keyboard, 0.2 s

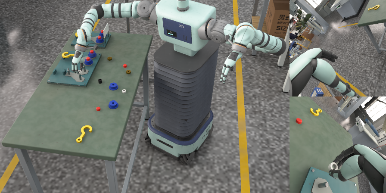R -395 1115 1489, -1 100 -1, -52 -1 -86, 13, tips 13 26 104, 17 54 105, 3 50 105. L 357 934 1196, 0 100 0, 58 0 82, 81, tips 13 10 103, 18 -89 104, 3 -89 105. Base. Camera 2022, -1 66 75, 100 2 0

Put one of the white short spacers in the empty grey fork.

R> d2 f4 w54 e4 x13
